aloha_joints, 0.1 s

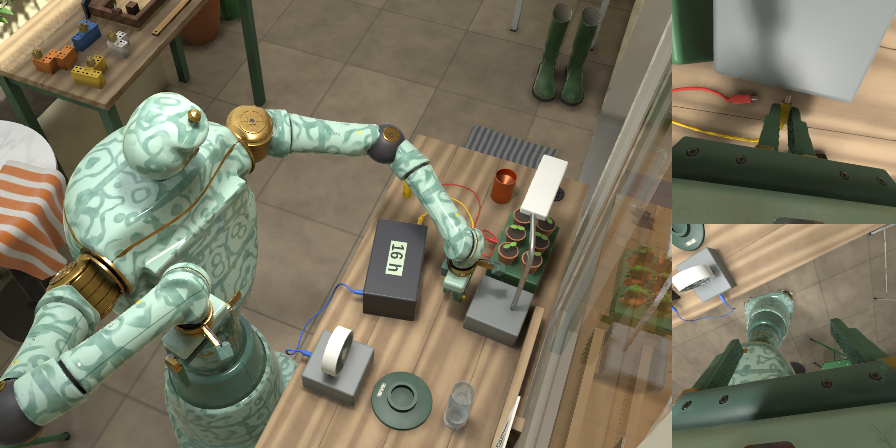R joints 135 52 -97 129 -94 116 -142, 300 -198 405, 0 0 -100, 0 -100 0, 110. L joints 75 46 -94 67 104 -78 54, 543 372 48, 7 2 -100, 13 -99 -1, 11. Torso joints 416. Base. Camera 821 -502 1511, -36 48 -80, 82 57 -2
[1.317, 0.800, -1.637, 1.176, 1.810, -1.367, 0.941, 0.10, 2.349, 0.906, -1.694, 2.244, -1.634, 2.026, -2.484, 1.00, 0.416, 0.000, 0.000, 0.000]

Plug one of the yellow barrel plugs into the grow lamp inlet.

[1.314, 0.803, -1.630, 1.163, 1.803, -1.355, 0.922, 0.00, 2.349, 0.906, -1.693, 2.244, -1.634, 2.026, -2.483, 1.00, 0.416, 0.000, 0.000, 0.000]
